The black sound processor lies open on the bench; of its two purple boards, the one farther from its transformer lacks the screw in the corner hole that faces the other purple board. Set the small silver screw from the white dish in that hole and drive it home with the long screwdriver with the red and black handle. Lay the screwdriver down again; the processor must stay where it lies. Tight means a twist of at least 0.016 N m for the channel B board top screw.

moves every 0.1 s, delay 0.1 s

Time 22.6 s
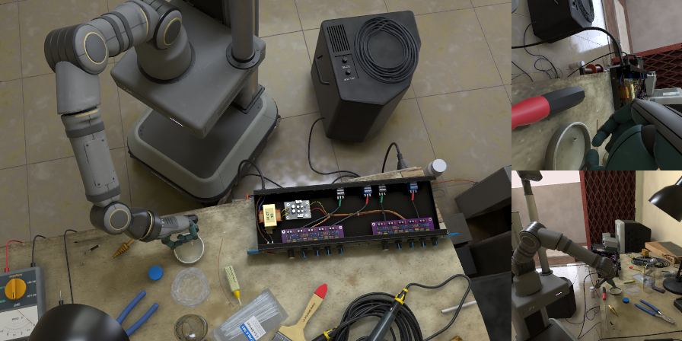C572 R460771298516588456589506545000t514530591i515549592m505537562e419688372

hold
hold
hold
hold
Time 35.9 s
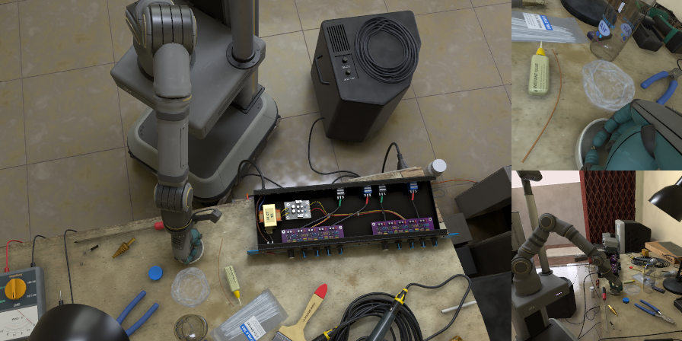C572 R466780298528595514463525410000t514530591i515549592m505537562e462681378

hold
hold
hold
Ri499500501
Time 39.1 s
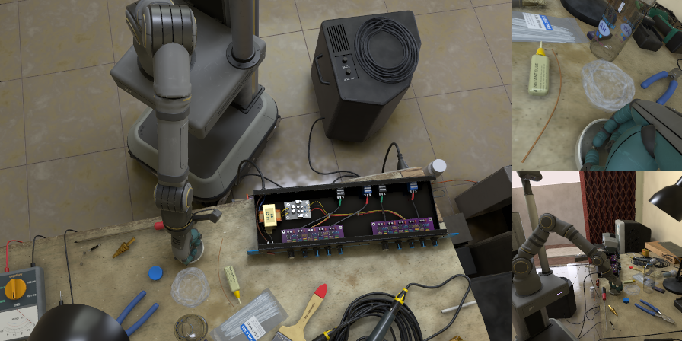C572 R466780298528595514463525410000t514530591i515549592m505537562e462681378

hold
hold
hold
hold
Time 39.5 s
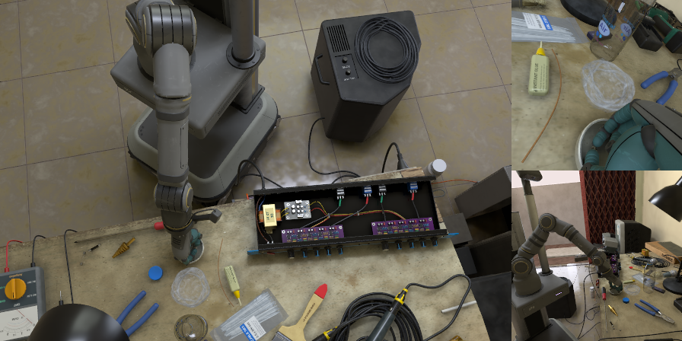C572 R466780298528595514463525410000t514530591i515549592m505537562e462681378

hold
hold
hold
hold
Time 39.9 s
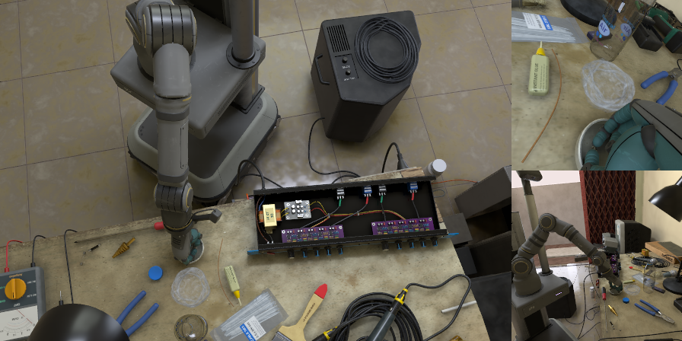C572 R466780298528595514463525410000t514530591i515549592m505537562e462681378

hold
hold
hold
hold
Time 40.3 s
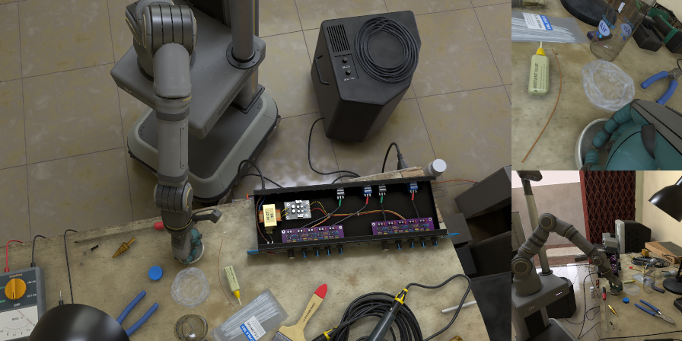C572 R466780298528595514463525410000t514530591i515549592m505537562e462681378

hold
hold
R499501501499500501500
R499501501498500502500
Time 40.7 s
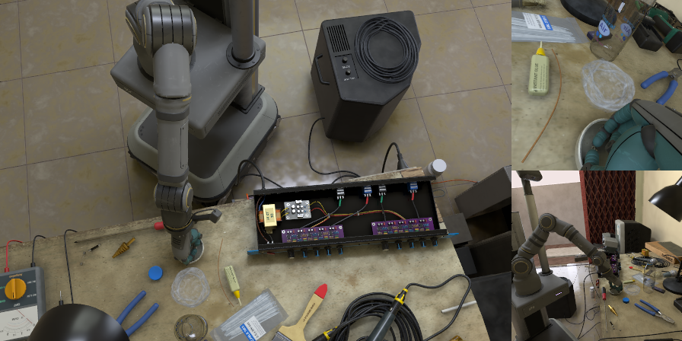C572 R466780298528595514463525410000t514530591i515549592m505537562e462681378

R499500501497500503500
R499500501497500503500
hold
Ri500500501
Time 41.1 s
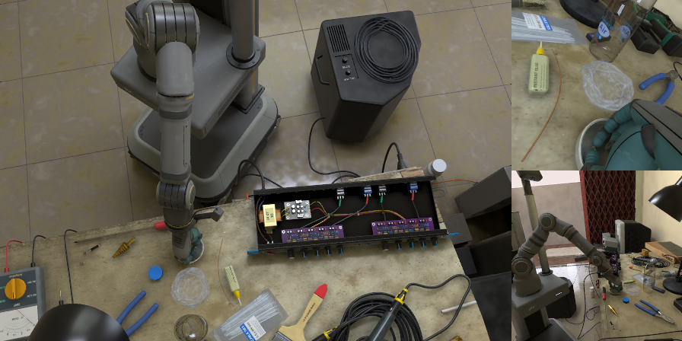C572 R466780298526596512462522410000t514530591i515549592m505537562e463681379

Ri500499500
hold
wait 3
R499500500499495501500
R499500500499491502500
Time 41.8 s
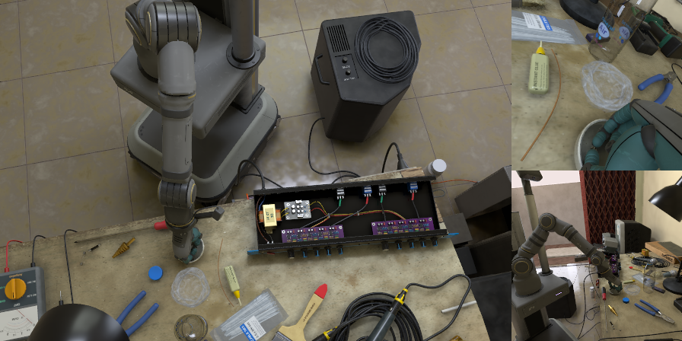C572 R465780298525596511462520410000t514530591i515549592m505537562e463681379

R499499500499487503500
R499499499499487503500
R499499499499490502500i500501500
hold
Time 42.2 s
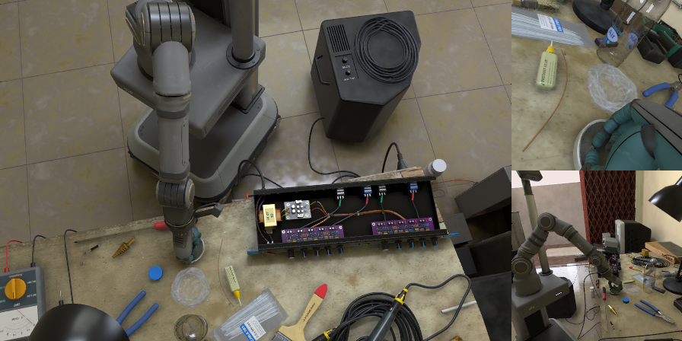C572 R465780298521597512472518406000t514530591i515548592m505537562e461680378

R499500500
hold
hold
hold
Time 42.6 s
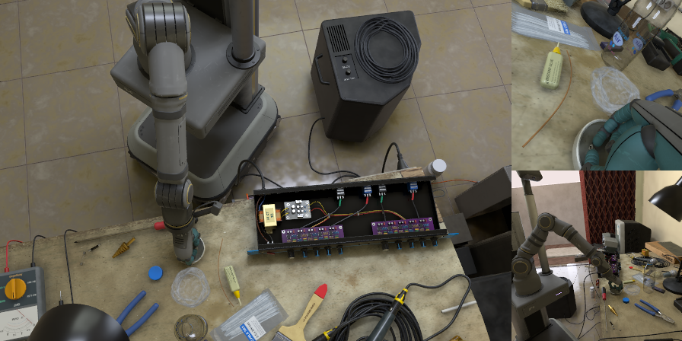C572 R465780297519597513477517404000t514530591i515549592m505537562e459680378

Rt500501499i500499499
Ri500498499m500500499
Rm500500498
R500499500499499500500t500501500i500499500
R500499500498499500500i500500501m500500501
Ri500499500m500500501
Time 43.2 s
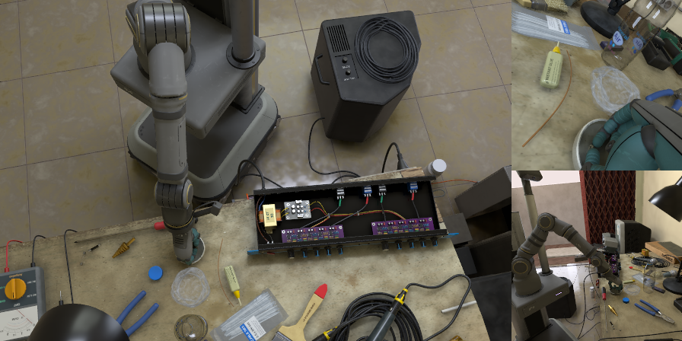C572 R465780297519597513477517404000t514531590i516548591m505537561e459680378

Rt500499500i500500501m500500502
Rt500500501
hold
Rt500501500
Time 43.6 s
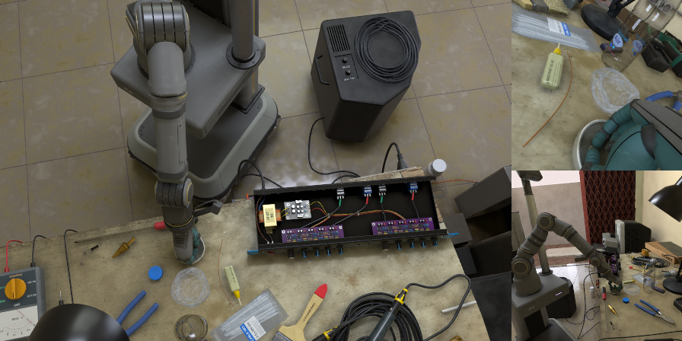C572 R465780297519598511478516404000t514531590i515548592m505536562e459680378

hold
hold
hold
hold
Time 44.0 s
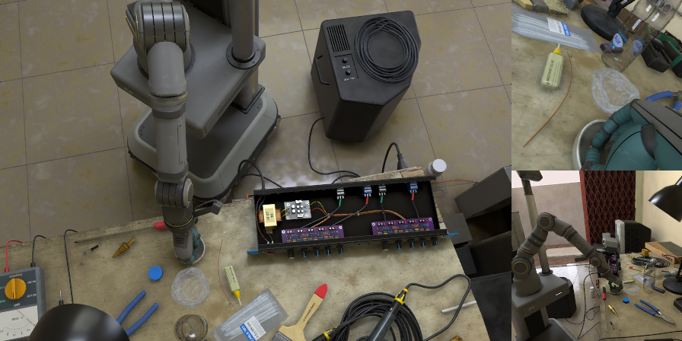C572 R465780297519598511478516404000t514532590i515548592m505536562e459680378

hold
hold
hold
hold
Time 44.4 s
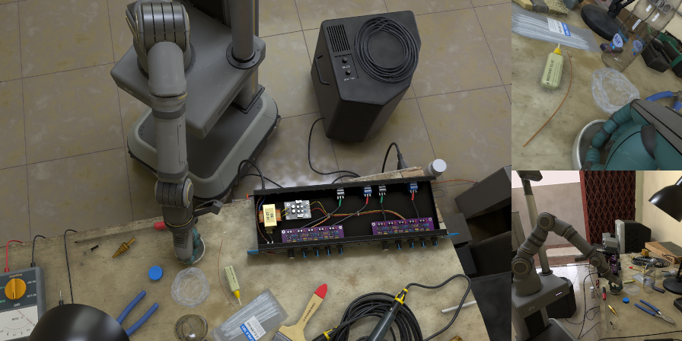C572 R465780297519598511478516404000t514532590i515548592m505536562e459680378

hold
hold
hold
hold
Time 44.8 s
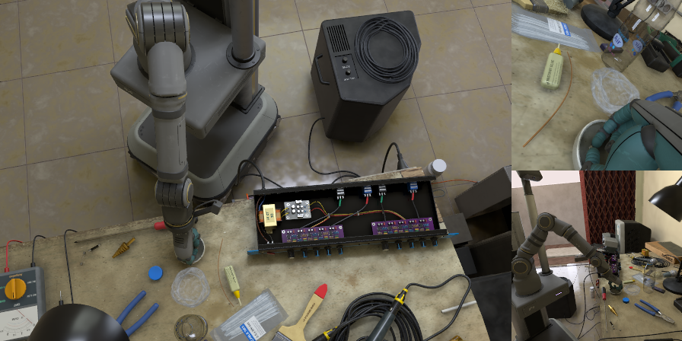C572 R465780297519598511478516404000t514532590i515548592m505536562e459680378

R499499500500499500500
R500499500499499500500
R500499500499498500500
R500500500498498500500
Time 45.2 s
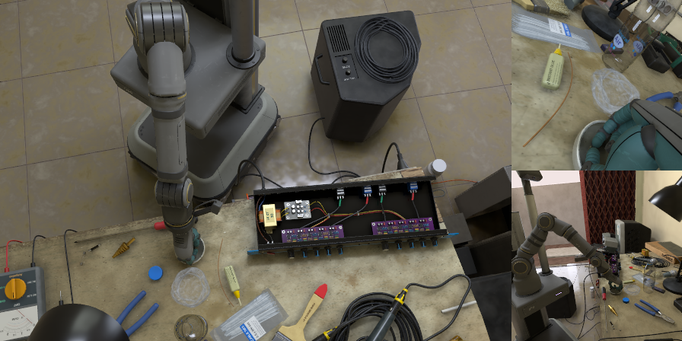C572 R465780297519598511478515404000t514532590i515548592m505536562e459680378

hold
hold
hold
R500499501
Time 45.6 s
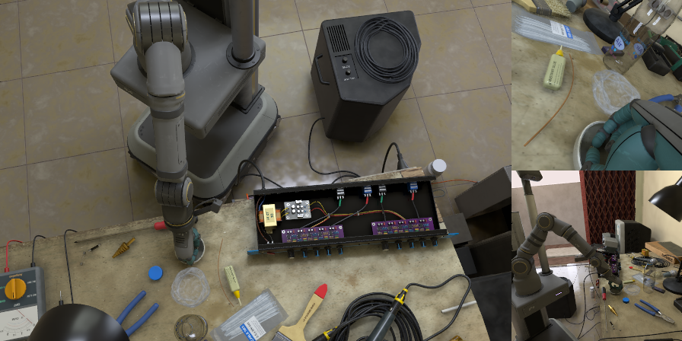C572 R466780297519598510480514403000t514532590i515548592m505536562e458680378

hold
hold
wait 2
Rt500502500i500497499
R499500500t500504500i500495499
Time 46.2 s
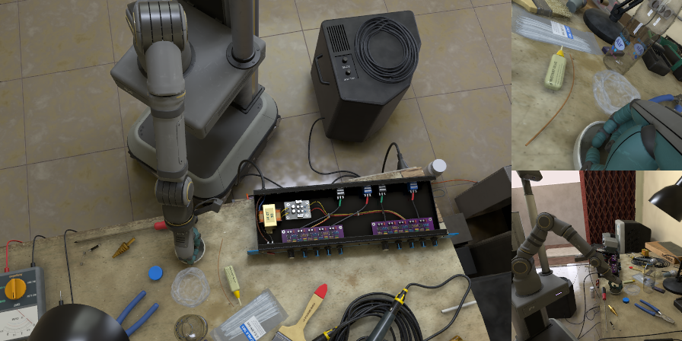C572 R466780297519598510480514403000t514532590i515548592m505536562e458680378

Rt500504500
Rt500501499i500499499
Rm500500498
hold
